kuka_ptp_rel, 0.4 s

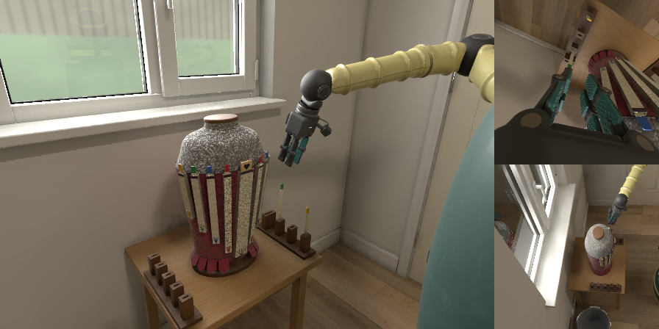R joints 121 47 66 121 -89 -70 63, 684 -138 323, 31 7 -95, -16 99 2, 26. Torso joints 430. Base. Camera 57 496 627, 75 -56 -35, -60 -80 0

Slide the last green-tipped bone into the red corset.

PTP_REL {A1 -3.72, A2 -1.25, A3 -3.39, A4 -1.38, A5 -5.77, A6 2.19, A7 7.47}
GRIP(30.2)
